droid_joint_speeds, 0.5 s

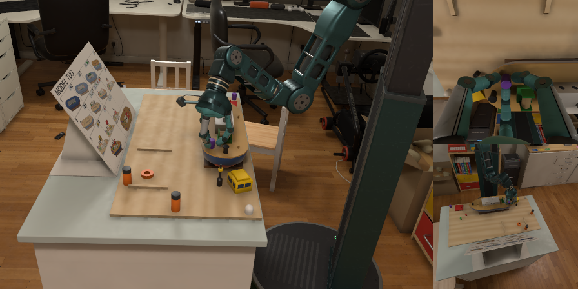R joints -34 15 113 26 -96 148, 384 266 104, 0 1 -100, -22 -97 0, 23, tips 0 -20 152, 18 10 152, -17 10 152. Torso joints 667. Base. Camera 105 1292 716, 21 -84 -51, -96 -28 6

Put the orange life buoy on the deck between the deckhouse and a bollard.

[0.00, 0.11, 0.05, 0.01, -0.15, 0.07, 0.81, 0.000, -0.005, 0.000, 0.000, 0.000, 0.000, -0.002, -0.001, -0.001, 0.000, 0.000, 0.000, 0.000]
